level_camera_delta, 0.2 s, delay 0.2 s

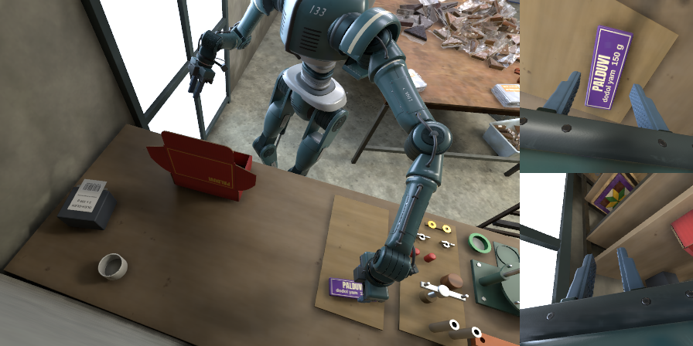R -218 741 882, -39 87 -30, 60 -1 -80, 30. L 338 800 173, 4 100 -1, -12 0 -99, 67. Base. Camera 878, 5 83 56, 100 -6 0

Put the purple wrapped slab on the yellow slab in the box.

L494546501500500500500 B500500500
